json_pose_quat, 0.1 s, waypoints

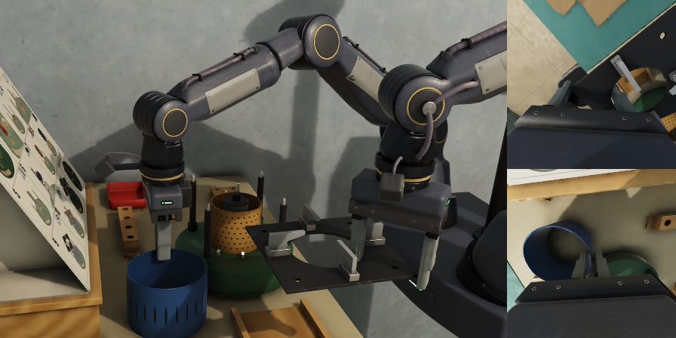R 611 -19 90, 0 0 -100, 0 -100 0, 16. L 358 253 181, -1 0 -100, 72 -69 0, 75. Base. Camera 720 825 546, -27 -90 -35, -96 27 5
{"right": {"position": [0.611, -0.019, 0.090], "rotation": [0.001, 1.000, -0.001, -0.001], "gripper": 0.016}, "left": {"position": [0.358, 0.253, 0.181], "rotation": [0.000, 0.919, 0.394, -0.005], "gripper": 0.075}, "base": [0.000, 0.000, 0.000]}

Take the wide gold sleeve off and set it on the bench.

{"right": {"position": [0.609, -0.028, 0.119], "rotation": [-0.001, 1.000, 0.000, -0.001]}, "left": {"position": [0.358, 0.253, 0.182], "rotation": [0.005, 0.919, 0.394, -0.003], "gripper": 0.065}, "base": [0.000, 0.000, -0.001]}
